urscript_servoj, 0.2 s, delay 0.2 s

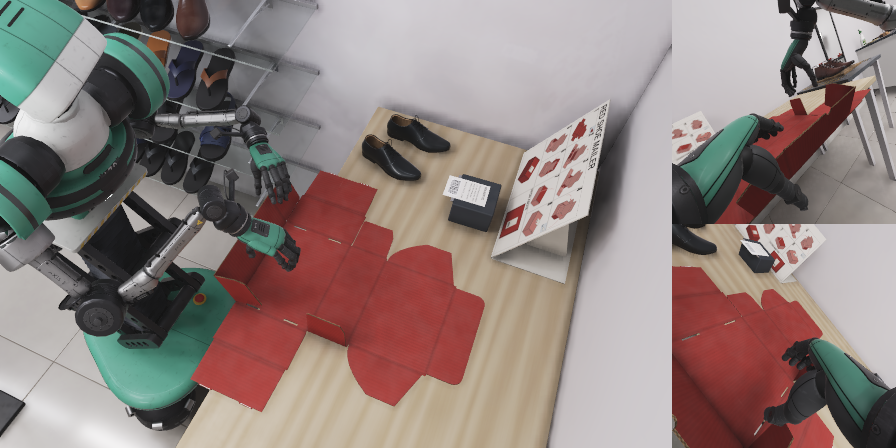R joints 42 7 -42 109 14 -96 29, 489 37 928, -1 -1 -100, 94 34 -1, 76, tips 15 1 124, 21 93 125, 4 92 125, -13 93 122, -27 91 109. L joints -25 13 28 129 86 -64 -50, 363 236 866, 31 -49 -82, -73 43 -53, 96, tips 15 12 123, 21 -106 124, 4 -106 126, -13 -107 121, -28 -103 103. Torso joints 252. Base. Camera 890 -537 1952, -24 56 -80, 92 40 1
servoj([0.7354, 0.1141, -0.7377, 1.8957, 0.2364, -1.6830, 0.5033]) # right
rq_move(52) # right
set_thumb([0.015, 0.001, 0.124]) # right
set_index([0.021, 0.093, 0.125]) # right
set_middle([0.004, 0.092, 0.125]) # right
set_ring([-0.013, 0.093, 0.122]) # right
set_little([-0.027, 0.091, 0.109]) # right
servoj([-0.4347, 0.2304, 0.4911, 2.2488, 1.4977, -1.1181, -0.8754]) # left
rq_move(0) # left
set_thumb([0.015, 0.012, 0.123]) # left
set_index([0.021, -0.106, 0.124]) # left
set_middle([0.004, -0.106, 0.126]) # left
set_ring([-0.013, -0.107, 0.121]) # left
set_little([-0.028, -0.103, 0.103]) # left
set_torso([0.252])
set_base([0.000, 0.000, 0.0000])

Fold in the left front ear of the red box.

servoj([0.7309, 0.1191, -0.7371, 1.9113, 0.2357, -1.6889, 0.5051]) # right
rq_move(54) # right
set_little([-0.027, 0.095, 0.107]) # right
servoj([-0.4447, 0.2248, 0.4923, 2.2610, 1.4969, -1.1168, -0.8777]) # left
set_ring([-0.013, -0.107, 0.122]) # left
set_little([-0.028, -0.105, 0.103]) # left
set_base([0.026, 0.016, 0.0027])
